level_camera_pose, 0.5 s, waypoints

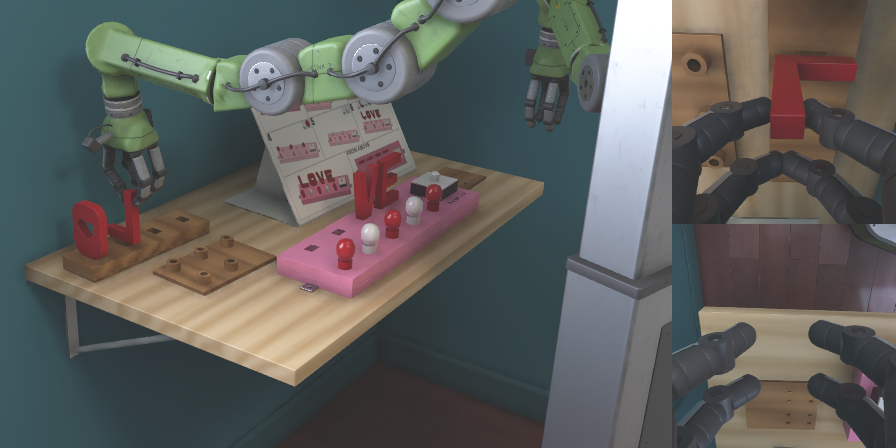R 436 557 1842, 0 100 0, -49 0 -87, 30, tips 18 -23 146, 18 23 147, -18 23 146, -18 -23 147. L -308 611 1514, 9 99 12, -80 0 60, 12, tips 18 15 146, 18 -13 146, -18 -5 145, -18 5 146. Base. Camera 732, 2 40 92, 100 -4 0
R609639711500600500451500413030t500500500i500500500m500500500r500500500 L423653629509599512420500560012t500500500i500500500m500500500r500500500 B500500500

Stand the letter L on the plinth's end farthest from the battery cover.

Rm500501500 L436643627510599508438499579000t500480490i500528485m500524485r500475484
